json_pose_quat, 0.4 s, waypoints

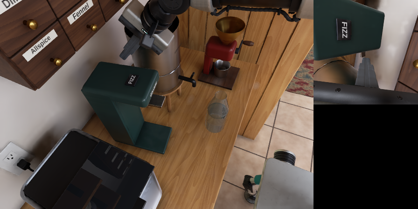R 814 -43 363, 66 3 -75, 75 4 66, 0. Camera 467 317 759, 35 -47 -81, -88 -46 -12
{"arm": {"position": [0.814, -0.043, 0.363], "rotation": [0.245, 0.643, 0.678, 0.258], "gripper": 0.000}}

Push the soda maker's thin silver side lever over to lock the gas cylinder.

{"arm": {"position": [0.852, -0.037, 0.332], "rotation": [0.245, 0.640, 0.679, 0.263]}}
